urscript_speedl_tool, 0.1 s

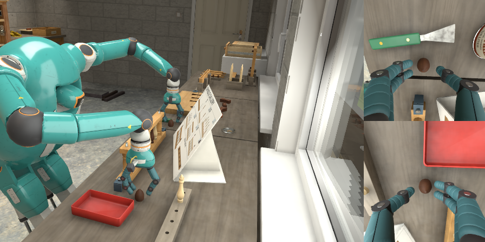R -102 556 854, 1 100 0, -97 1 22, 39, tips 0 -29 145, 12 28 147, -12 27 146. L -24 553 1524, 0 100 1, 97 0 -23, 47, tips 0 33 146, 12 -31 147, -12 -31 147. Base. Camera 594, 2 35 94, 100 -6 0

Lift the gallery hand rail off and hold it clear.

speedl(in_tool([0.000, -0.001, -0.181, 0.00, 0.00, 0.00]), a=5) # right
rq_move(170) # right
set_thumb([0.000, 0.000, 0.000]) # right
set_index([0.000, 0.000, 0.000]) # right
set_middle([0.000, 0.000, 0.000]) # right
speedl(in_tool([-0.003, 0.002, -0.253, 0.00, 0.00, 0.00]), a=5) # left
rq_move(154) # left
set_thumb([0.000, 0.000, 0.000]) # left
set_index([0.000, 0.000, 0.000]) # left
set_middle([0.000, 0.000, 0.000]) # left
set_base([0.000, 0.000, 0.00])
